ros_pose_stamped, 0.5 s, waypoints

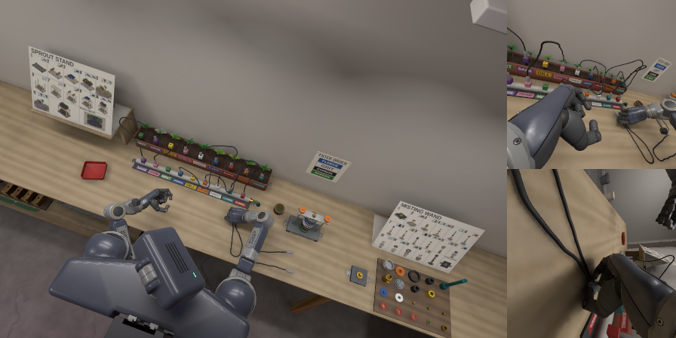R 537 -94 0, 52 27 -81, -46 89 -1, 9, tips 17 30 106, 18 65 107, 7 44 75, -10 40 66, -21 39 60. L 401 174 204, 15 -83 -53, -98 -18 0, 11, tips 18 -28 106, 17 -66 108, 6 -43 74, -10 -40 66, -21 -39 60. Base. Camera -74 -163 1471, 53 3 -85, 30 -94 15
right_pose: {position: {x: 0.5367, y: -0.0936, z: 0.0003}, orientation: {x: -0.229, y: 0.924, z: 0.070, w: 0.298}}
right_gripper: {position: 0.0091}
right_thumb: {thumb_x: 0.0173, thumb_y: 0.0302, thumb_z: 0.1064}
right_index: {index_x: 0.0175, index_y: 0.0650, index_z: 0.1075}
right_middle: {middle_x: 0.0066, middle_y: 0.0436, middle_z: 0.0745}
right_ring: {ring_x: -0.0096, ring_y: 0.0403, ring_z: 0.0660}
right_little: {little_x: -0.0210, little_y: 0.0388, little_z: 0.0598}
left_pose: {position: {x: 0.4012, y: 0.1744, z: 0.2043}, orientation: {x: 0.671, y: -0.561, z: 0.373, w: 0.309}}
left_gripper: {position: 0.0114}
left_thumb: {thumb_x: 0.0176, thumb_y: -0.0284, thumb_z: 0.1059}
left_index: {index_x: 0.0173, index_y: -0.0662, index_z: 0.1080}
left_middle: {middle_x: 0.0065, middle_y: -0.0434, middle_z: 0.0738}
left_ring: {ring_x: -0.0096, ring_y: -0.0399, ring_z: 0.0659}
left_little: {little_x: -0.0214, little_y: -0.0390, little_z: 0.0596}
base: {forward: 0.0000, left: 0.0000, turn_left: 0.000}

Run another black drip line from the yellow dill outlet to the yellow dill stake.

right_pose: {position: {x: 0.5366, y: -0.0936, z: -0.0018}, orientation: {x: -0.229, y: 0.924, z: 0.070, w: 0.297}}
right_gripper: {position: 0.0000}
right_thumb: {thumb_x: 0.0193, thumb_y: 0.0468, thumb_z: 0.0980}
right_index: {index_x: 0.0206, index_y: 0.0485, index_z: 0.0992}
right_middle: {middle_x: 0.0067, middle_y: 0.0436, middle_z: 0.0692}
right_ring: {ring_x: -0.0095, ring_y: 0.0403, ring_z: 0.0608}
right_little: {little_x: -0.0201, little_y: 0.0389, little_z: 0.0550}
left_pose: {position: {x: 0.4015, y: 0.1742, z: 0.2041}, orientation: {x: 0.671, y: -0.561, z: 0.373, w: 0.309}}
left_gripper: {position: 0.0121}
left_thumb: {thumb_x: 0.0179, thumb_y: -0.0283, thumb_z: 0.1061}
left_index: {index_x: 0.0169, index_y: -0.0666, index_z: 0.1078}
left_middle: {middle_x: 0.0065, middle_y: -0.0435, middle_z: 0.0740}
left_ring: {ring_x: -0.0097, ring_y: -0.0399, ring_z: 0.0660}
left_little: {little_x: -0.0211, little_y: -0.0390, little_z: 0.0594}
base: {forward: 0.0000, left: 0.0001, turn_left: 0.000}
